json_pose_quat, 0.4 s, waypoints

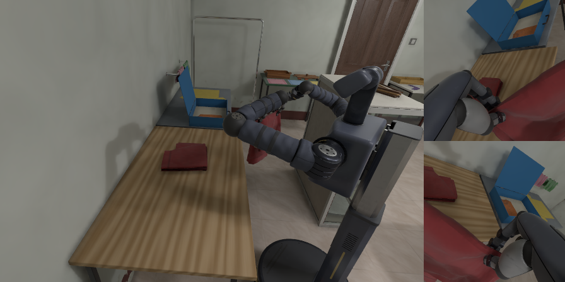R 477 -223 1099, 15 9 -99, 99 3 15, 4, tips 15 31 124, 21 50 125, 7 50 125, -13 48 122, -28 49 109. L 485 -35 1098, 14 -9 -99, -98 11 -15, 2, tips 17 -34 125, 21 -51 126, 4 -51 126, -13 -48 122, -27 -49 109. Base. Camera -73 974 1607, 57 -66 -50, -74 -67 4
{"right": {"position": [0.477, -0.223, 1.099], "rotation": [0.024, 0.691, 0.718, 0.083], "gripper": 0.004, "thumb": [0.015, 0.031, 0.124], "index": [0.021, 0.050, 0.125], "middle": [0.007, 0.050, 0.125], "ring": [-0.013, 0.048, 0.122], "little": [-0.028, 0.049, 0.109]}, "left": {"position": [0.485, -0.035, 1.098], "rotation": [0.020, -0.663, 0.744, -0.081], "gripper": 0.002, "thumb": [0.017, -0.034, 0.125], "index": [0.021, -0.051, 0.126], "middle": [0.004, -0.051, 0.126], "ring": [-0.013, -0.048, 0.122], "little": [-0.027, -0.049, 0.109]}, "base": [0.000, 0.000, 0.000]}

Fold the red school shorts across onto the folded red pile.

{"right": {"position": [0.477, -0.222, 1.100], "rotation": [0.025, 0.691, 0.717, 0.082], "gripper": 0.000, "thumb": [0.021, 0.072, 0.103], "index": [0.018, 0.026, 0.113], "middle": [0.005, 0.039, 0.119], "ring": [-0.012, 0.048, 0.122], "little": [-0.028, 0.050, 0.109]}, "left": {"position": [0.484, -0.034, 1.099], "gripper": 0.000, "thumb": [0.020, -0.076, 0.103], "index": [0.018, -0.025, 0.113], "middle": [0.005, -0.039, 0.119], "ring": [-0.013, -0.048, 0.121], "little": [-0.027, -0.050, 0.109]}, "base": [0.000, 0.000, -0.179]}
